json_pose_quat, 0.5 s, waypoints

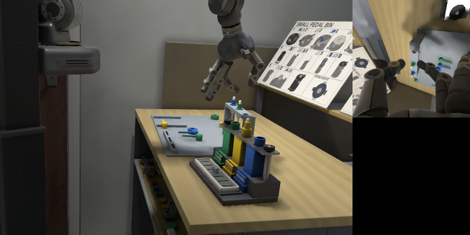R 509 -376 1060, 44 1 -90, -76 53 -37, 30, tips 0 -28 175, 30 122 159, 0 25 178, -30 125 157. Base. Camera -450 -1146 1234, 64 73 -24, 76 -65 6
{"arm": {"position": [0.509, -0.376, 1.060], "rotation": [0.200, -0.473, 0.851, -0.104], "gripper": 0.030, "thumb": [0.000, -0.028, 0.175], "index": [0.030, 0.122, 0.159], "middle": [0.000, 0.025, 0.178], "ring": [-0.030, 0.125, 0.157]}, "base": [0.000, 0.000, 0.000]}

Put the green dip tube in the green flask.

{"arm": {"position": [0.581, -0.312, 1.038], "rotation": [0.002, -0.650, 0.760, 0.002], "index": [0.030, 0.125, 0.157], "middle": [0.000, 0.026, 0.178]}}
